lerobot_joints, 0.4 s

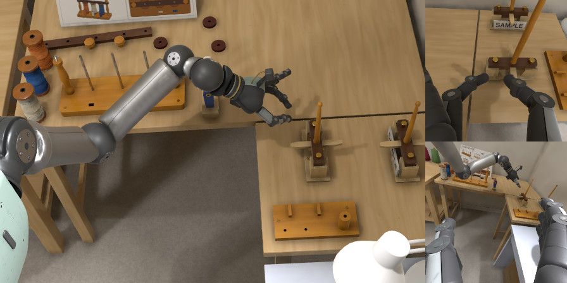R joints 23 53 -16 122 -60 33 125, 418 -78 292, -7 98 -20, 94 13 30, 126, tips 0 -75 145, 23 74 147, 0 74 147, -23 74 147. L joints 10 31 44 93 -71 -45 136, 582 599 140, 77 9 -63, 11 -99 -1, 22, tips 0 21 145, 23 -102 130, 0 -19 147, -23 -103 129. Torso joints 720. Camera 660 -369 1492, -15 53 -83, 98 16 -8
{"right_j1.pos": 23.3, "right_j2.pos": 52.9, "right_j3.pos": -16.4, "right_j4.pos": 121.5, "right_j5.pos": -60.5, "right_j6.pos": 33.5, "right_j7.pos": 124.7, "right_grip.pos": 100, "right_thumb_x.pos": 0.0, "right_thumb_y.pos": -75.3, "right_thumb_z.pos": 145.1, "right_index_x.pos": 23.0, "right_index_y.pos": 73.6, "right_index_z.pos": 146.7, "right_middle_x.pos": 0.0, "right_middle_y.pos": 73.6, "right_middle_z.pos": 146.7, "right_ring_x.pos": -23.0, "right_ring_y.pos": 73.6, "right_ring_z.pos": 146.7, "left_j1.pos": 9.7, "left_j2.pos": 30.8, "left_j3.pos": 43.6, "left_j4.pos": 92.9, "left_j5.pos": -70.9, "left_j6.pos": -44.7, "left_j7.pos": 135.8, "left_grip.pos": 18, "left_thumb_x.pos": 0.0, "left_thumb_y.pos": 20.9, "left_thumb_z.pos": 145.1, "left_index_x.pos": 23.0, "left_index_y.pos": -102.0, "left_index_z.pos": 129.8, "left_middle_x.pos": 0.0, "left_middle_y.pos": -19.0, "left_middle_z.pos": 146.5, "left_ring_x.pos": -23.0, "left_ring_y.pos": -102.9, "left_ring_z.pos": 128.9, "t1.pos": 719.7}

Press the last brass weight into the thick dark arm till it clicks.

{"right_j1.pos": 23.4, "right_j2.pos": 52.8, "right_j3.pos": -16.6, "right_j4.pos": 121.2, "right_j5.pos": -60.6, "right_j6.pos": 33.4, "right_j7.pos": 124.4, "right_grip.pos": 100, "right_thumb_x.pos": 0.0, "right_thumb_y.pos": -75.3, "right_thumb_z.pos": 145.1, "right_index_x.pos": 23.0, "right_index_y.pos": 73.6, "right_index_z.pos": 146.8, "right_middle_x.pos": 0.0, "right_middle_y.pos": 73.6, "right_middle_z.pos": 146.8, "right_ring_x.pos": -23.0, "right_ring_y.pos": 73.6, "right_ring_z.pos": 146.8, "left_j1.pos": -2.5, "left_j2.pos": 31.6, "left_j3.pos": 48.3, "left_j4.pos": 108.2, "left_j5.pos": -71.8, "left_j6.pos": -40.5, "left_j7.pos": 148.8, "left_grip.pos": 39, "left_thumb_x.pos": 0.0, "left_thumb_y.pos": 34.2, "left_thumb_z.pos": 145.0, "left_index_x.pos": 23.0, "left_index_y.pos": -102.7, "left_index_z.pos": 129.6, "left_middle_x.pos": 0.0, "left_middle_y.pos": -32.7, "left_middle_z.pos": 146.6, "left_ring_x.pos": -23.0, "left_ring_y.pos": -102.3, "left_ring_z.pos": 129.6, "t1.pos": 720.4}
